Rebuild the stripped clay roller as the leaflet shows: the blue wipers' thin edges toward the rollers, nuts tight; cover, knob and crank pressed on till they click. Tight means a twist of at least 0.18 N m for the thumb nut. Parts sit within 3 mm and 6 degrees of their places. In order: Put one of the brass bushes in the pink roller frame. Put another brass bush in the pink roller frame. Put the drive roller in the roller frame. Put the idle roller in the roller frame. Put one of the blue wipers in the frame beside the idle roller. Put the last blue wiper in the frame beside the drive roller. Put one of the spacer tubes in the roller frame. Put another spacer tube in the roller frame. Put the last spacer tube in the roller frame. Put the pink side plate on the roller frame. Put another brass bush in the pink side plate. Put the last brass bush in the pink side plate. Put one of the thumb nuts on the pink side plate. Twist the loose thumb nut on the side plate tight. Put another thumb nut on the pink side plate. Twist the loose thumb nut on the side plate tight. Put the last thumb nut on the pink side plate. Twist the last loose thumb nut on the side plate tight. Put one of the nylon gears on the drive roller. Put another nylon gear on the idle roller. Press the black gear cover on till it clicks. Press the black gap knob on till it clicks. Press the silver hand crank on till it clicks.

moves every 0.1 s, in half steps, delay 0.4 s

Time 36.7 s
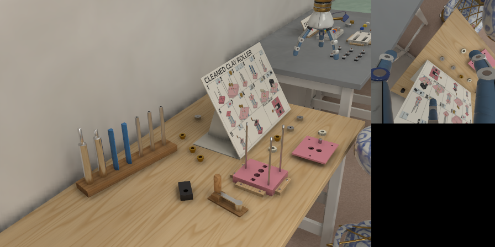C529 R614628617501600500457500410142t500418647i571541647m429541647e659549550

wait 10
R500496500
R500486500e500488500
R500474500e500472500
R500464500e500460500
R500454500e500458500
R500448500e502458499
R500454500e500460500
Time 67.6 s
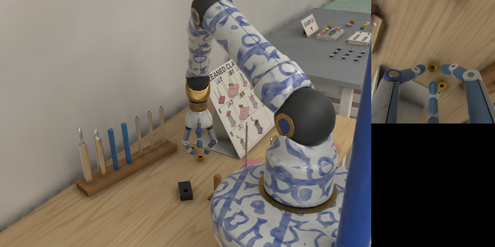C529 R502680540500600500414500552036t500474646i522513646m477513647e510554488

R500526500
R502514499
hold
hold
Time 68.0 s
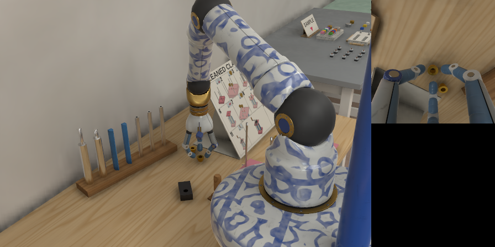C529 R502685540500600500414500552036t500474646i522513646m477513647e510557490

R500500500t500503500i498499500m502499500
Rt500505500i497498500m504497500
Ri497498500
Rt500505500i497498500m504497500
Rt500505500i497498500m505498500
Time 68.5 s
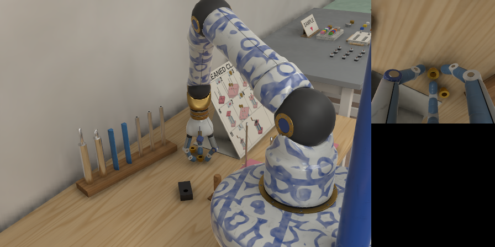C529 R502687540500600500414500552036t500474646i522513646m477513647e510559491

Rt500505500i497498500m505498500
Rt500505500i496498500m505498500
Rt500501500i500499500m501499500
Rt500503498i496497498m505497497
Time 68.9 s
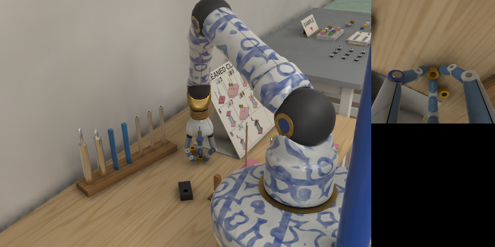C529 R502687540500600500414500552027t500480646i519511646m481510647e510559491

Rt500506497i491495496m509494495
Rt500509495i489494494m512493493
Rt500508496m510494494
hold
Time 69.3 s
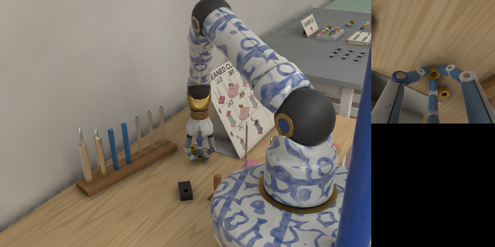C529 R502687540500600500414500552021t500483647i518510647m484509648e510559491

Rm510495495
hold
R500496500i489495495m510496496
R500478500
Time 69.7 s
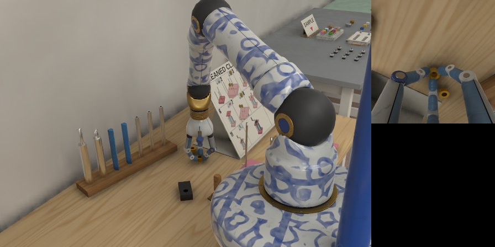C529 R502687540500600500414500552018t500485646i517509646m485508646e510559491

R501458498t500505498i492496497
R506430492500498500500t500502499i494497497m505498498
R509408483
R518402469500498500500t500503499i493497497m506498498
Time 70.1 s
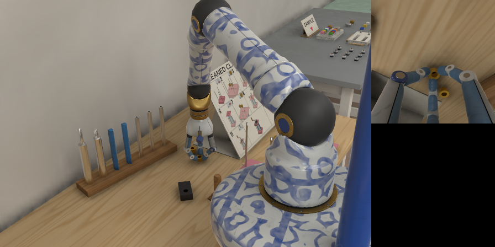C529 R502687540500600500414500552015t500486645i515508645m487507645e510559491

R526404456500496500500t500505498i492496496m507497497e520418444
R537414443i491496495m508496496e525420438
R542424431498496501500
R549432427500494500500
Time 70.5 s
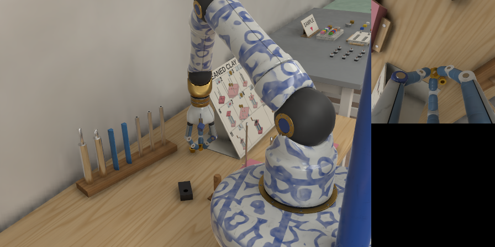C529 R503673538500600501414499551015t500486645i515508646m487507645e512547485

R554438425
R562442429499496498500
R573448438500494500500i490496495
R587460455500494500500
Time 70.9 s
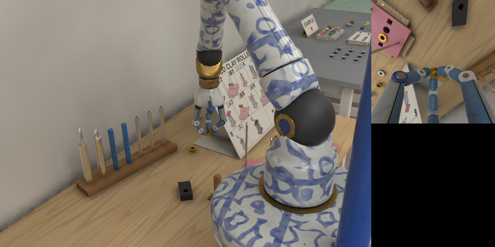C529 R510654526499600502413498549015t500486645i515508646m487507645e518529472

R598472472498494501500
R591490489498494499500
R576510502499496498500
R545538505
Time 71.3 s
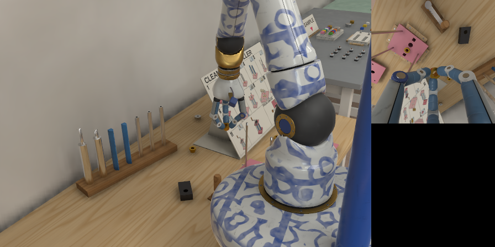C529 R526640510498600504411496545015t500486645i515509645m487507645e533514454

R517560501
R502574501
R500578500
R500568500i491495495m508498497
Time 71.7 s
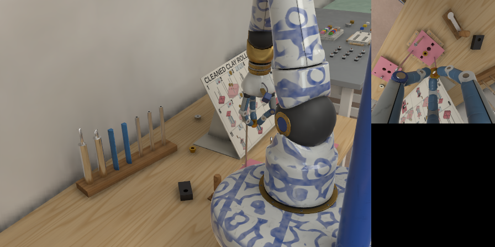C529 R543638508497600503409496542015t500486645i515509645m487507645e539513454

R500552500
R500528500
hold
Rt500503499i492496496m506498497
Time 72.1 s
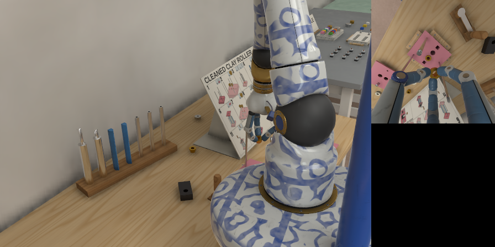C529 R545656508498600502409497542015t500486645i515509645m487507645e539522470

Rt500502499i493497496m505498498
R500496500
R500478500
R500456500
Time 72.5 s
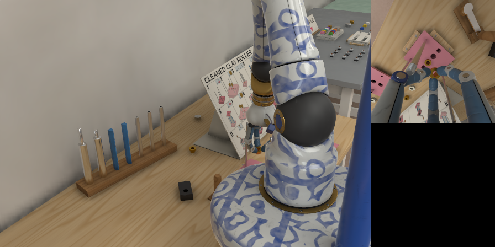C529 R545661508498600503409497542015t500486645i515508645m487508646e539524473

R500446500
R500444500i492497496
R500442500t500504499i491496496m507497497
R500442500t501505498i490495495m508497496
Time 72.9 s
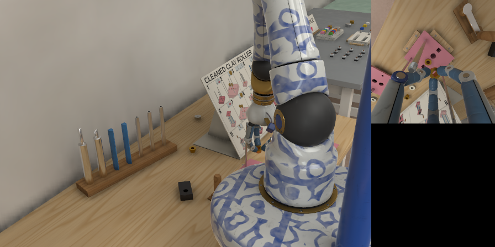C529 R545659508498600503409497542015t500486645i515508645m487508646e539522472

R500442500
R495444504
R473452515
R446466529498500499500
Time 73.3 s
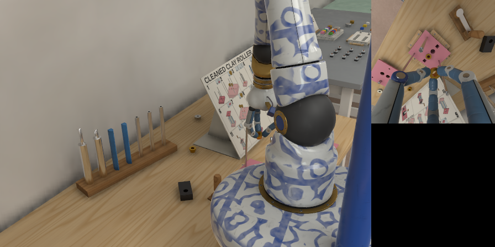C529 R545646508498600503409496542015t500486645i515509645m487508646e539516461

R424490544
R411512550498500499500e446526542
R409526551498500499500e438536550
R412538548498500499500
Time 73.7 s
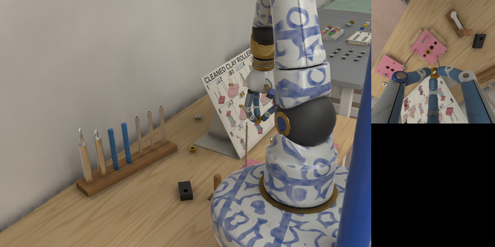C529 R542634509498600503409496542015t500486645i515508645m487508645e540512452

R423558542
R438578536
R457594524501500502500t501504498i489495494m507497497
R479602513
